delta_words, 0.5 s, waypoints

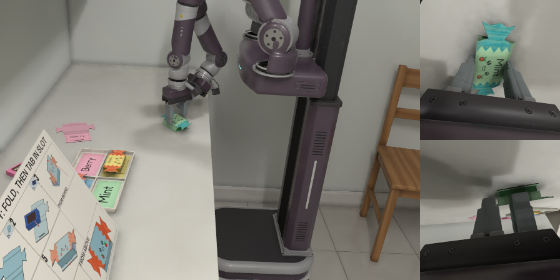R -61 669 1548, -54 70 -47, 65 0 -76, 0. L -73 685 1466, 0 100 0, -77 0 -63, 47. Base. Camera 712, 3 46 89, 100 -7 0

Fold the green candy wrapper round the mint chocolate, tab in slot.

R left 2 down 1 tipaway 0 L down 4 near 1 tipaway 1 tipright 1 close 3 B500500500
